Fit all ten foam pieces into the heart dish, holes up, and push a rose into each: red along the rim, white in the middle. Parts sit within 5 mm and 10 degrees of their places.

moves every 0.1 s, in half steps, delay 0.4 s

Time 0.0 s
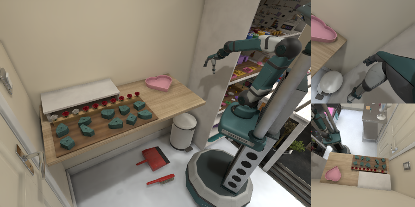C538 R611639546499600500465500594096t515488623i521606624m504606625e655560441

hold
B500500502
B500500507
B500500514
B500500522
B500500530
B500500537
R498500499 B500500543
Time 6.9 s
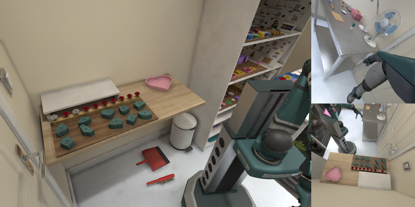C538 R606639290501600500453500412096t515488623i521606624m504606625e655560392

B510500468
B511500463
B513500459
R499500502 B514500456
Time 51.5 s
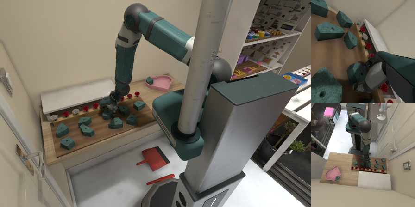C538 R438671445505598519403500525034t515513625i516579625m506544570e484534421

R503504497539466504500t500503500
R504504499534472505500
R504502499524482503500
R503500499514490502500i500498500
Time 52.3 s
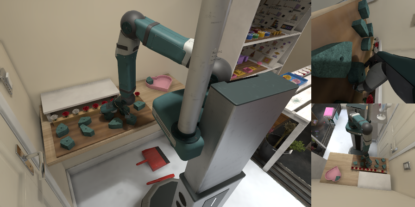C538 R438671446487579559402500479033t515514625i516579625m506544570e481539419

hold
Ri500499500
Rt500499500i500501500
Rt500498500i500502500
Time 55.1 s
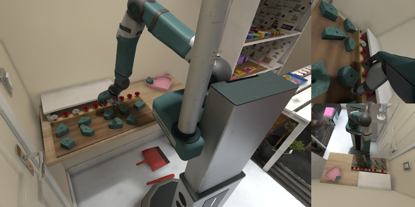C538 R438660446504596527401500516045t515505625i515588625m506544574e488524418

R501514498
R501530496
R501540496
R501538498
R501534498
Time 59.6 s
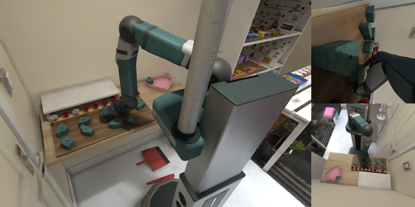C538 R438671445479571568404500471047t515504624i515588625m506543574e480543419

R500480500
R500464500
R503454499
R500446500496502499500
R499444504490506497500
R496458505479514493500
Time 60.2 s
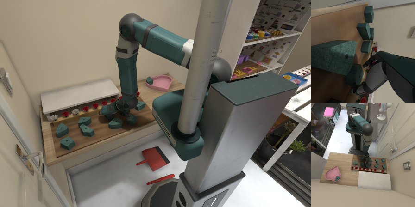C538 R438669445479571568404500471047t515504624i515588625m506543574e480541418

R496480507467522492500
R496500507463528492500
R496510507466530495500
R496512505472524497500
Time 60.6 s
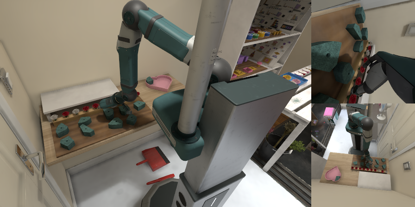C538 R438658445482574565404500473047t515504624i515588625m506544574e484531417

R499510504482518498500
R499504502490510499500
hold
R500500500498502499500
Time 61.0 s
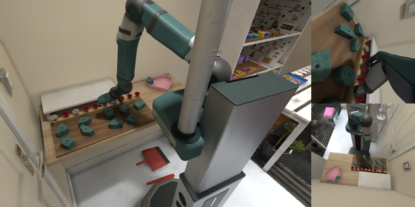C538 R437659446497589545400500494047t515504624i515588625m506544574e487525417

hold
hold
hold
R499500502496506501500t500494500i500508500
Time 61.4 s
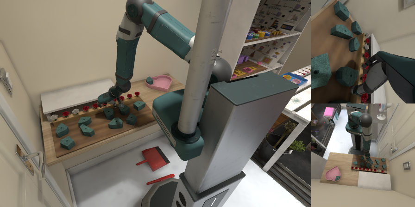C538 R437660446500591541400500499047t515504624i515588625m506544574e487525417

R499500502487514500500
R501502504479524502500
R500502506472534504500
R500504506467544506500
R501504504463550509500
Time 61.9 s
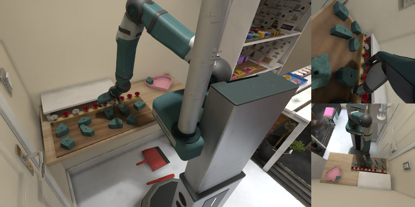C538 R437660446500592539400500500049t515503624i515590625m506544574e487525417

R503506505464554514500
R505506506465556516500
R506506506466556521500
R507508504467554523500
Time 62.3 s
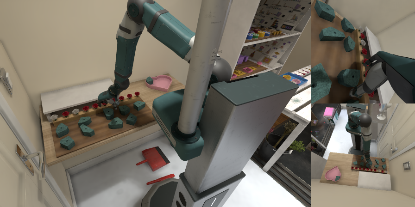C538 R438661446505598517404500528056t515499624i515596625m506544574e488525419

R507508504471554526500
R509508505471552531500
R510510503474550536500
R511512499475548540500
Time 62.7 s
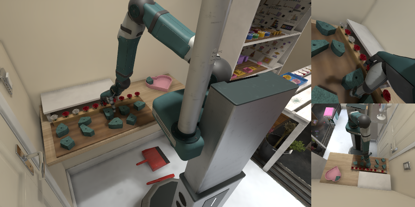C538 R438662446496600495419500559056t515499624i515596625m506544574e489526421

R511512499478542541500
R511514499483534539500
R508518501488524532500
R506524500493516523500
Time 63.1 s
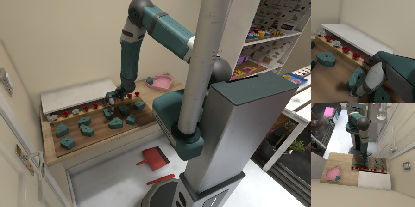C538 R438664446470594481446500584056t515499624i515596625m506544574e488530424

R502528501496508511500
R502528501
R500518500
hold
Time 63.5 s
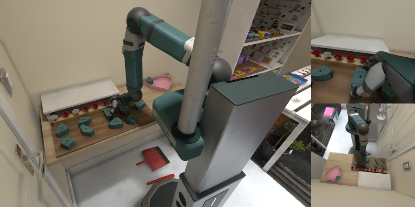C538 R439666446442579481469500595056t515499624i515596625m506543574e486538426

hold
hold
Rt501511500i501488500
hold
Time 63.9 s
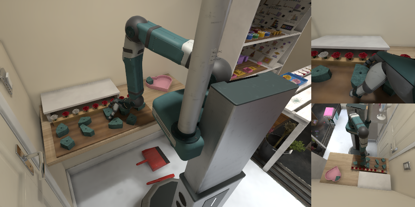C538 R439671446437576482472500596056t515499624i515596625m506543574e484545427

Rt500511500i500488500
Rt499500500i500499500
R500500500501498496500m500500498
R499500502503494490500t501500500m500500497
R497498501509486480500t501503500i500497500
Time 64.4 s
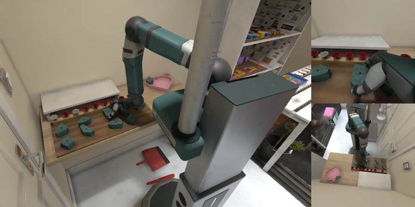C538 R439671446437576482472500596047t515504625i515589625m506543574e484545427

R496498501512476470500m500500498
R494496500515470465500
R494496500518464464500t500503500
R494498500520460464500t500504500i500497500
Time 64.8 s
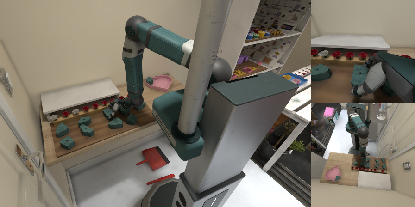C538 R439671446440578481470500596048t515504624i515589625m506544572e484544427

R494498500521458467500
R494498498522458471500
R494498498523456474500
R494498498524456478500i500496500
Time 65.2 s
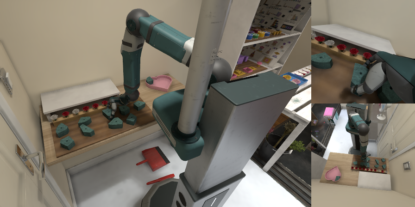C538 R439671446463591481452499588046t515505624i515588625m506544571e486538426

R495498496525458481500
R497498497521464486500
R499500497516474490500
R499500497508486494500
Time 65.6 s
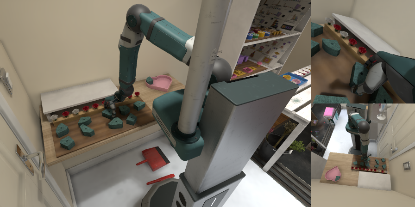C538 R439671446489599488428500569045t515506624i515587625m506544571e486534424

hold
hold
R500500500500500500500
hold
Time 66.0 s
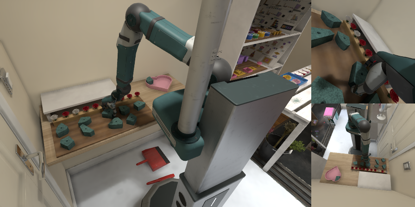C538 R439671446501600502413500549044t515506624i515586625m506544571e486534423

Rt500504500
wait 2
R500498500502498501500
R502494501497504501500
R502490501489518507500
R501478503484526510500
R503464503487524508500
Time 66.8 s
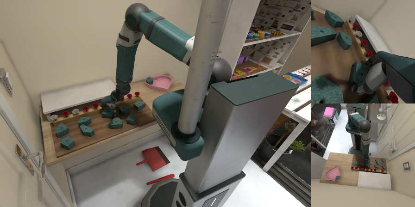C538 R439671446502600503411500546043t515507624i515586625m506544571e486534422

R503448503490516505500
R501432503
R508428515500504500500i501496500
R525432540500510500500
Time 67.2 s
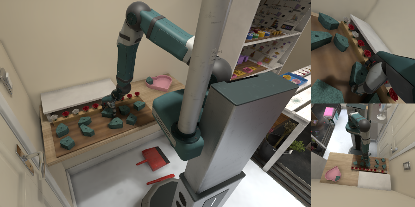C538 R439668446497600496418500557043t515507624i515586625m506544571e487530422

R545452571500518500500
R561476597500524500500
R571494613500528500500
R575500620501530498500
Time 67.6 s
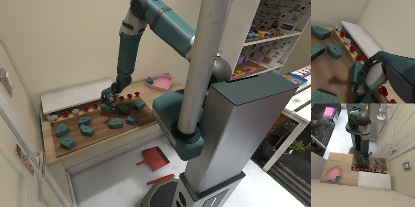C538 R439656447495600494421500561042t515507624i515586625m506544571e492521420

R576502623501530498500
R579500622500528500500
R579500622500528500500
R578500624500526500500
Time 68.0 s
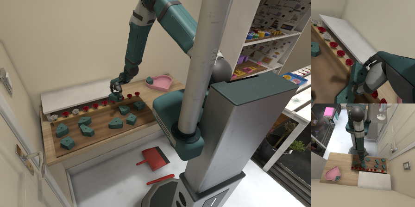C538 R452650467494600495434500575042t515507624i516585625m506544571e503516430

R579500622503526499500
R579500622502524501500
R579500622502524501500
R579500622500522500500
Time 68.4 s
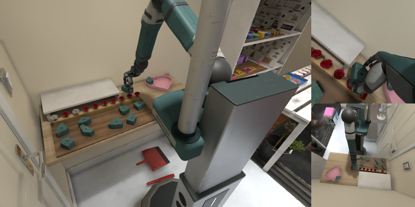C538 R465650489493600495448500585042t515507624i516585625m506544571e511518438

R579500622501522498500
R579498622502520501500t500504500i499498500
R576502617502518501500
R574508612502518501500
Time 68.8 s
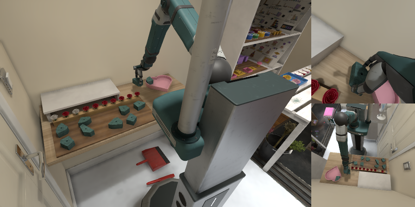C538 R481650513492600497464500593042t515507624i516584625m506544571e520523448

R567520599502514501500
R557536585502512501500
R541546561502508501500
R526544538
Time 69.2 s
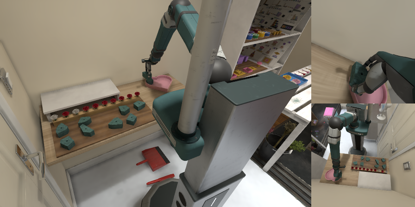C538 R496650537492600498478500598041t515508624i515585625m506544571e529531456

R513530519502502501500
R506514508
hold
hold
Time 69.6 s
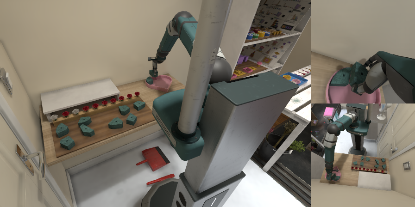C538 R507656555492600498487501599041t515508624i515585625m506544571e534546463

hold
hold
R499504497
R499510497i500496500
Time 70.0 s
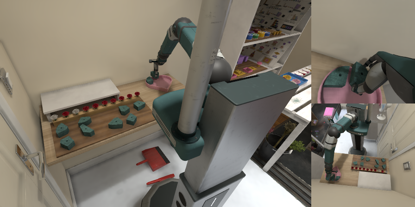C538 R509660557492600499488500599040t515509624i515585625m506544571e535551464

R500520500
R500524500
R498524499500498500500
R494522498
R496520501
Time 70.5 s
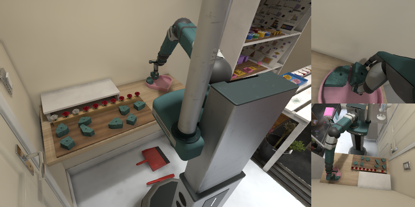C538 R509662557492600499488500599040t515509624i515584625m506544571e535551464

R498522499
R500522500
R500518500
R500512500
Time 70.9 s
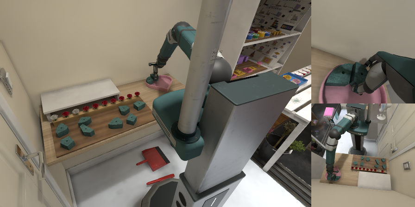C538 R508667557492600499488500599040t515509624i514584625m506544571e535556465

hold
R500500500
R500500500
Ri501498500
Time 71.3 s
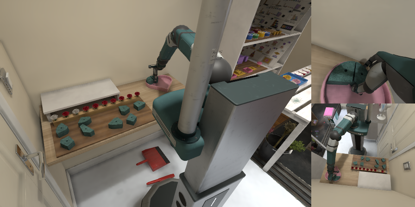C538 R508671557492600499488500599040t515509624i514584625m506544571e534559465

Rt500501500i500499500
Rt500499500i500501500
Rt500496500i500503500
Rt500494500i500505500
Rt500494500i500507500m500500502
Rt500497500i500505500m500500503
hold
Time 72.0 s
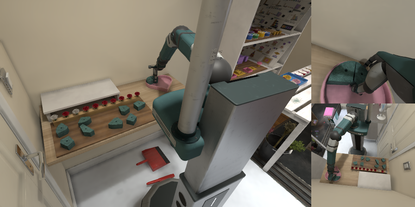C538 R508671557492600499488500599042t515507624i515585625m506544571e534560465

Rm500500502
R500498500
R500496500
R500486500
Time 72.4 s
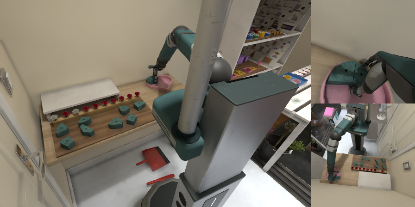C538 R508671557492600499488500599050t515502624i515591625m506543573e534560465

R500474500
R500460500
R499450497
R490438486500496500500
R475434467501492498500
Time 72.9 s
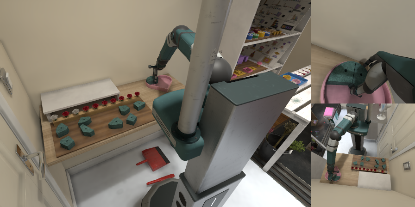C538 R508670557492600499488500599050t515502624i515591625m506543574e534559465

R449454436499486497500
R427480407499482497500
R413498390499476497500
R410500387499474496500
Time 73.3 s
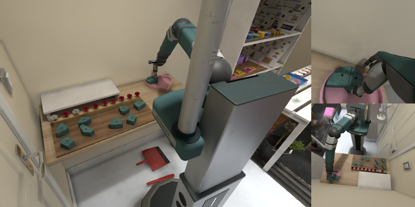C538 R507660556492600500487499599050t515502624i515591625m506543574e534549464

R412500388499474496500
R410500387501474498500
R409502385501472498500
R408502387499470496500
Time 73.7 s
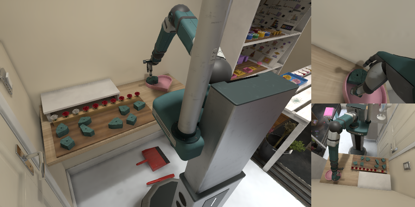C538 R492654537495600499472499596050t515502624i515591625m506543574e525533456

R406500386499470496500
R409500385501470498500
R409500385501470498500
R407500384501468498500
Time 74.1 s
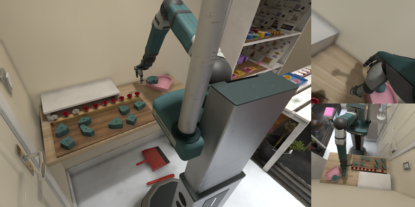C538 R475654514497600500454499589050t515502624i515591625m506543574e515527448

R406500386501468498500
R409500385501468498500
R409500385503468499500
R409500383503466499500
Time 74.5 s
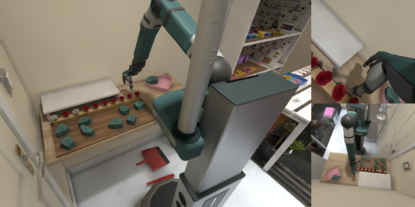C538 R459654494499600500438500579050t515502624i515591625m506543574e507524440

R409500383503466499500
R409500383503468499500
R411500384503470499500
R413502384503470499500
